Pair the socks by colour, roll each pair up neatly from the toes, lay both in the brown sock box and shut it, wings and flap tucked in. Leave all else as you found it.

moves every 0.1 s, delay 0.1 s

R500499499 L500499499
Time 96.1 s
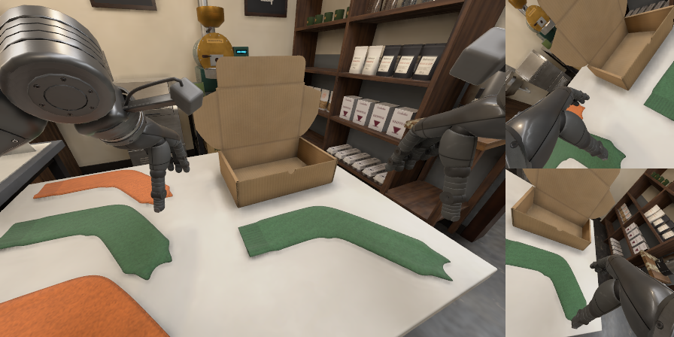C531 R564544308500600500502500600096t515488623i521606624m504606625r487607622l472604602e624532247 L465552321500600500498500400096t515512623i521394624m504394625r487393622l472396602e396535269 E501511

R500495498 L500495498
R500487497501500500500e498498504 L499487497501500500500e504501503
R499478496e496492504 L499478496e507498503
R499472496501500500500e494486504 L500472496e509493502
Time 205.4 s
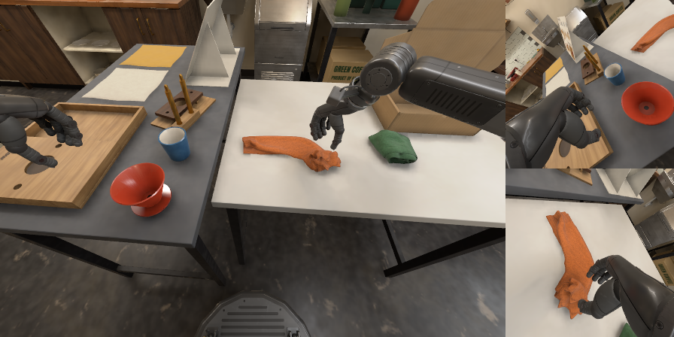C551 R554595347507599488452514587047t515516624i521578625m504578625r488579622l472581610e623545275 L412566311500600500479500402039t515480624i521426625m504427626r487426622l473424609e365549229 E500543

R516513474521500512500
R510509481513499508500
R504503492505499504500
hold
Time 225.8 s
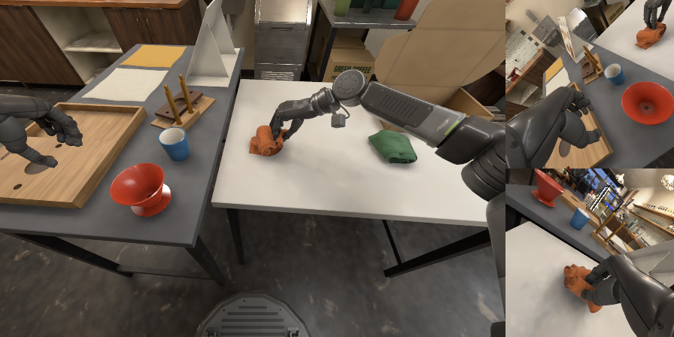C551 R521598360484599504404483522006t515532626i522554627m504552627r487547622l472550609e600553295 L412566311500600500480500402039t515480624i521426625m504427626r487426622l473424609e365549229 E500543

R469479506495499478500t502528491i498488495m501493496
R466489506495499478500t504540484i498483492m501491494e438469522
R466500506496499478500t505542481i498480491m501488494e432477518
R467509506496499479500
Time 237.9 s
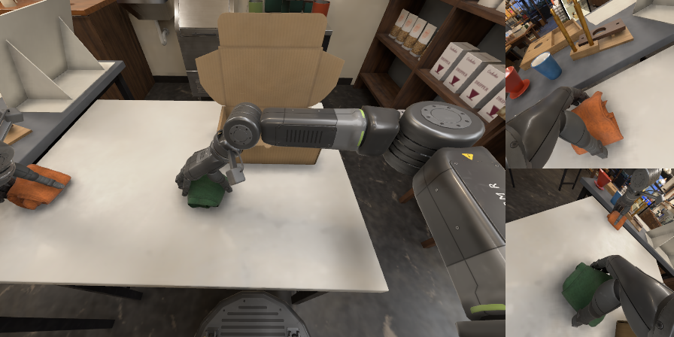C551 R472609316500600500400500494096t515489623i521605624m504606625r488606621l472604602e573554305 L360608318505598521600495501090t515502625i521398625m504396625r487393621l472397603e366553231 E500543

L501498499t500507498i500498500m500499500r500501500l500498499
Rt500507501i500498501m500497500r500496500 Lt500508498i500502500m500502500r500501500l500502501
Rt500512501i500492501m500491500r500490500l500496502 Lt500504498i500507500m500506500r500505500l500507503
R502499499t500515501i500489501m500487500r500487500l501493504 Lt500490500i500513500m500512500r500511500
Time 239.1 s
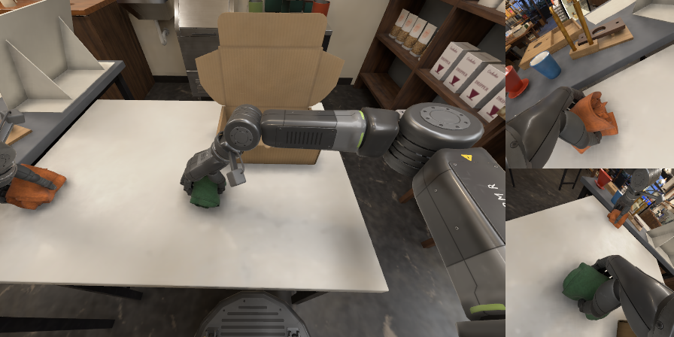C551 R472609316500600500400500494041t516524624i521580625m504581625r488581621l473582610e573554305 L360608318505598521600495501038t516476623i521426625m504421625r488422621l473421609e366553231 E500543

Rt501517496i500490499m500492499r500495500l500495500 Lt501488498i500509499m500508500r500507500l500507500
Rt500505499r500493500l500494500 L502498499t500498500i500505500r500508500l500507500
R502499500t500499501i500497500r500492500l500493500 Lt499502501i500503500m500504500r500507500l500507500
Rt499496502i500499500m500497500r500494500l500495500 Lt499503501r500506500l500505500
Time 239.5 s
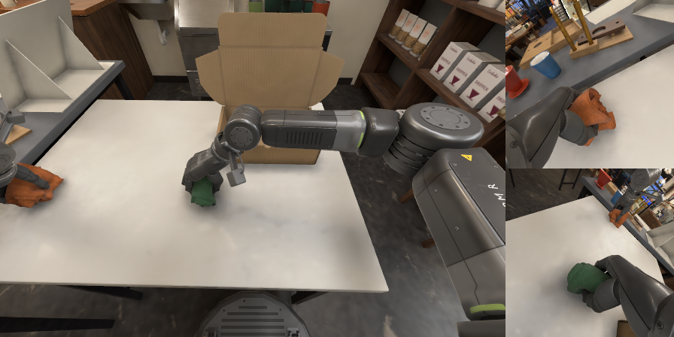C551 R473609316500600500400500494023t516535621i521573625m504574624r488574621l473575609e573554305 L360608318505598521600495501025t516469622i521431625m504428625r488431622l473429609e366553231 E500543

Rt499496501r500496500l500497500 L502499499t499503501i500502500m500502500r500504500l500504500
R502499499t499496501i501500500r500497500l500498500 Lt499503501
Rl500498500 L502499499i500501501r500502500
R502499499t500498501i500501500 L502498500t500501500l500501500
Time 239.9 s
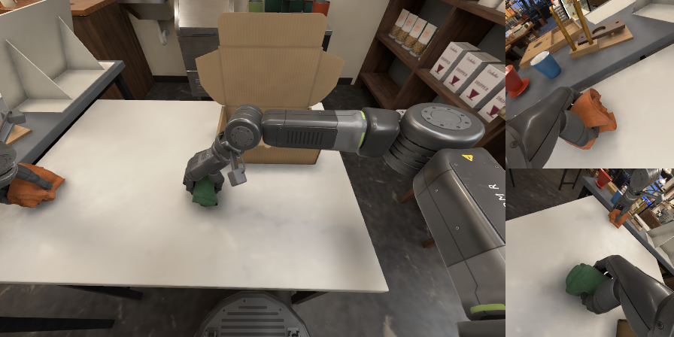C551 R473609316500600500400500494029t515529623i521573625m504572625r488570621l472571609e573554305 L361608318505598521600495501029t515474624i521432625m504430625r487434622l472433609e366553231 E500543

Rt500498501m500500501 Lr500502500l500501500
R502498499 Ll500502500
Rt500499500i500501500 L501498499t499500500
R502499499r500499500 L502498499m500500501
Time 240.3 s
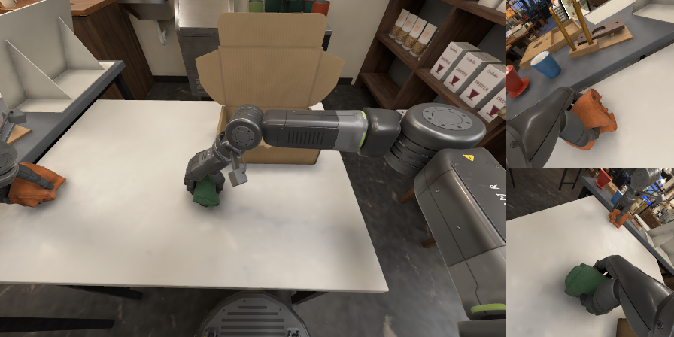C551 R473609316500600500400500494032t515527624i521574625m504573625r488570621l472571609e574554305 L361608318505598521600495501029t516475624i521432626m504430625r487436622l472434609e366554231 E500543

R502499499
L502498499
Lm500501500r500501500
R502499499
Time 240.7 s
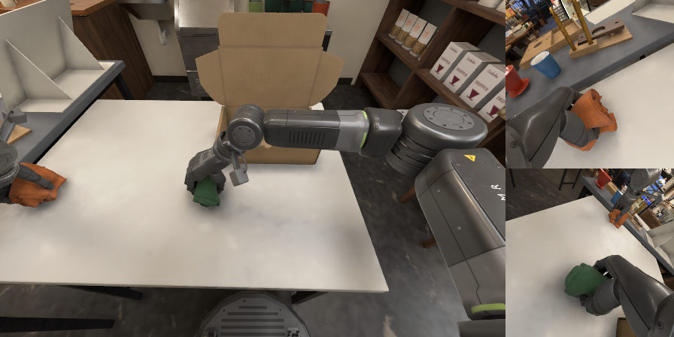C551 R474609316500600500400500494033t515526624i521575625m504573625r488570621l472571609e574554305 L361608318505598521600495501030t515476624i521432626m504430626r487436622l472435609e366554231 E500543

hold
R502497499 L502498499
R500487499
R498475499 L502497499
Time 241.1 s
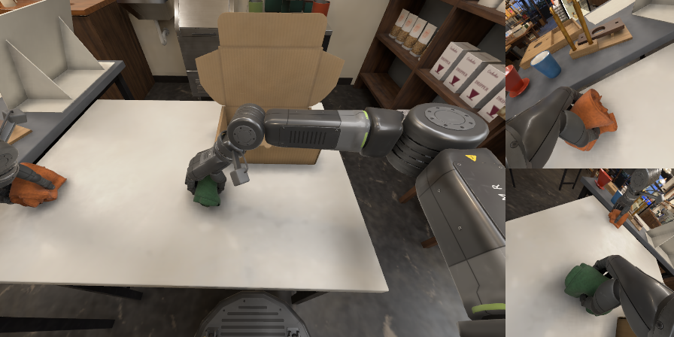C551 R474608316500600500400500494033t515526624i521575625m504573626r488569621l472571609e574553305 L361608318505598521600495501030t515476624i521432626m504431625r487436622l472435609e366554231 E500543

R497464499 L500487499
R498458498e496476500 L498475499
R499451499e497472499 L497463499
R501446499e497471498 L498457499
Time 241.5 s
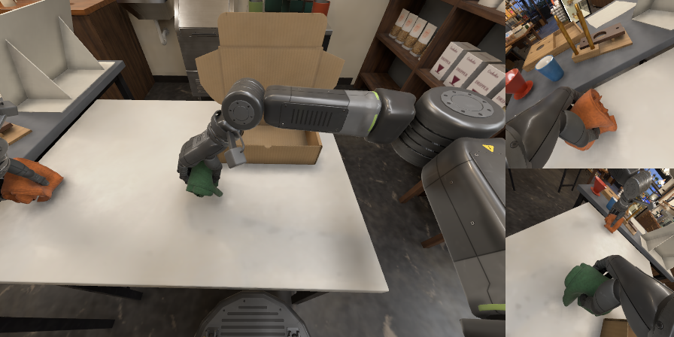C551 R473591316500600500400500494033t515526624i521575625m504573626r488569621l472571609e573544305 L361599318505598521600495501030t515476624i521432626m504431625r487436622l472435609e366553231 E500543

R501444499 L500451499
R501448499 L501447499
R501468498 L501446499
R501486499 L501448499
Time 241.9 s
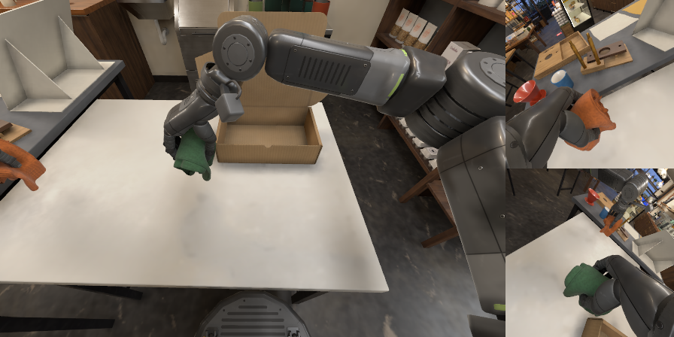C551 R473572316500600500400500494033t515526624i521575625m504573626r488569621l472571609e572535304 L360579318505598521600495501030t515476624i521432626m504431625r487436622l472435609e366553234 E500543

L502467500
L501486500
L501497499
hold
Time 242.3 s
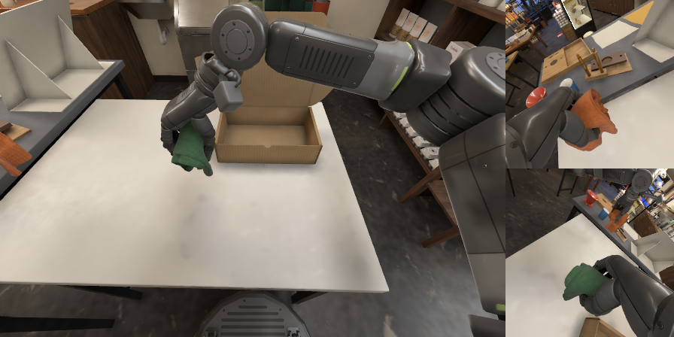C551 R473572316500600500400500494033t515526624i521575625m504573626r488569621l472571609e572535304 L360570318505598520600495501030t515476624i521432626m504431625r487436622l472435609e366553237 E500543

hold
L501499499
hold
hold
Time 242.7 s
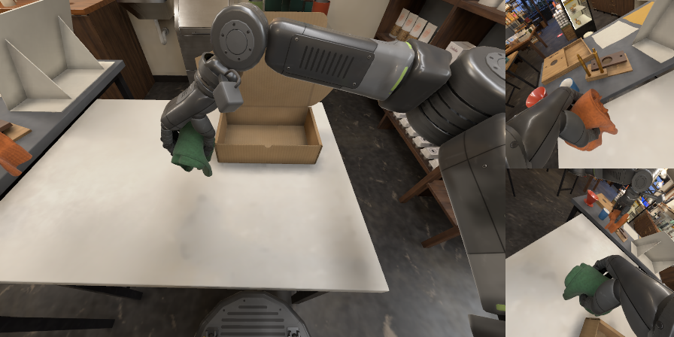C551 R473572316500600500400500494033t515526624i521575625m504573626r488569621l472571609e572535304 L360571318505598521600495501030t515476624i521432626m504431625r487436622l472435609e366553237 E500543

hold
hold
hold
hold
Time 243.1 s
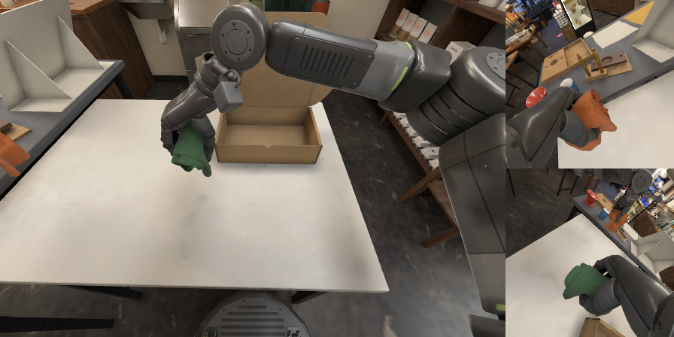C551 R473572316500600500400500494033t515526624i521575625m504573626r488569621l472571609e572535304 L360571318505598521600495501030t515476624i521432626m504431625r487436622l472435609e366553237 E500543

hold
hold
hold
hold
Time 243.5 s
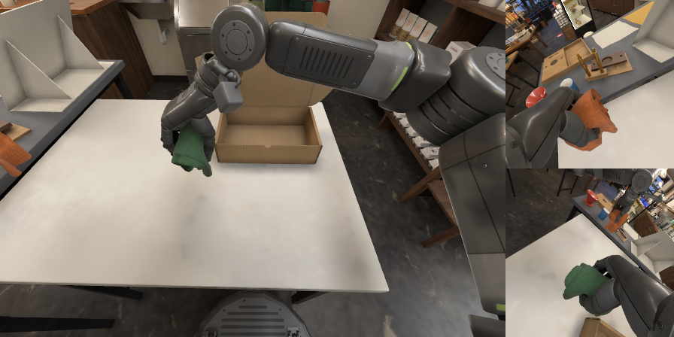C551 R473572316500600500400500494033t515526624i521575625m504573626r488569621l472571609e572535304 L360571318505598521600495501030t515476624i521432626m504431625r487436622l472435609e366553237 E500543

hold
hold
hold
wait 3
R519499516
